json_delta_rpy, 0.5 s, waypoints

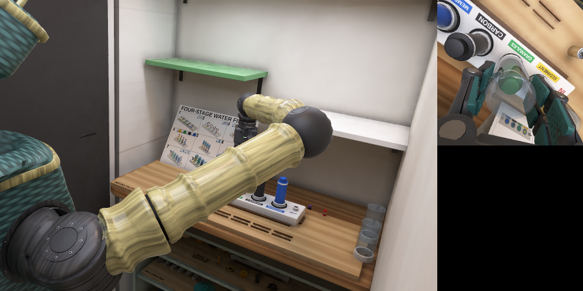R 856 -239 986, 1 0 -100, -28 96 0, 54. Base. Camera -314 -626 1479, 87 36 -33, 41 -91 9

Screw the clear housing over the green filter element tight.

{"arm": {"position": {"x": -0.6, "y": 2.5, "z": -0.5}, "rotation": {"roll": 0.3, "pitch": 0.1, "yaw": -30.1}, "grip": 0.39}, "base": {"forward": -0.7, "left": 0.1, "turn_left": 0.0}}
